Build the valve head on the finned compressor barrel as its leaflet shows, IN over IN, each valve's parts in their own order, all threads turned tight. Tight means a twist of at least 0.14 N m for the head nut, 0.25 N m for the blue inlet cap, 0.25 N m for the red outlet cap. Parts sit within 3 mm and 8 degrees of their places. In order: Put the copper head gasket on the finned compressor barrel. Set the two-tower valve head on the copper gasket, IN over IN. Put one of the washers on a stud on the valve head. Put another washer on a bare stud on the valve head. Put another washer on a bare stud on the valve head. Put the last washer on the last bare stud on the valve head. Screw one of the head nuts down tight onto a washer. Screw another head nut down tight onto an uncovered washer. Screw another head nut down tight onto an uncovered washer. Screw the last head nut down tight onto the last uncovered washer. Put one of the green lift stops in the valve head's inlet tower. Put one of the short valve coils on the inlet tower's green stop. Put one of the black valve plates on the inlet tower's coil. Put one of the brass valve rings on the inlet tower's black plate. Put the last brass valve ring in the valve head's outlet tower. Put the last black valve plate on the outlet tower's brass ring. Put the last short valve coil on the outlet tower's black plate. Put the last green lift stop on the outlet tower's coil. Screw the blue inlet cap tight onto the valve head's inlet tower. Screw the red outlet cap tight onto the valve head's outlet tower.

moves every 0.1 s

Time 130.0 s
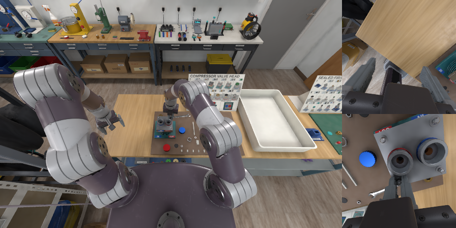C555 R497684374500600500402500519012e518578327 L415663339500600500588500548094e432547303 E500555

R501500499500541500500
R501500499500550499500
R502500499500551499500
R502500499500551499500
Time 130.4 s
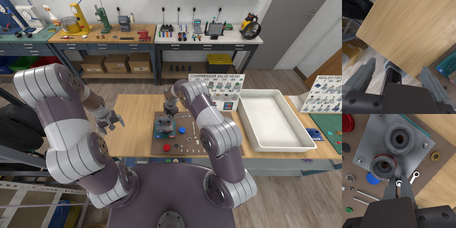C555 R497684374500600500434500575012e518578327 L415663339500600500588500548094e432547303 E500555

R502499499500552499500
R502499499500552500500
R502499499500551500500
R502499499500551499500
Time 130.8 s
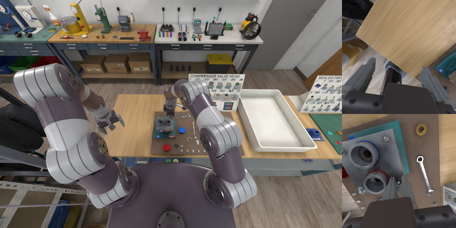C555 R497684374500600500517500599012e518578327 L415663339500600500588500548094e432547303 E500555

R502499498500551499500
R502500498500552499500
R502500498500552500500
R502500498500551500500
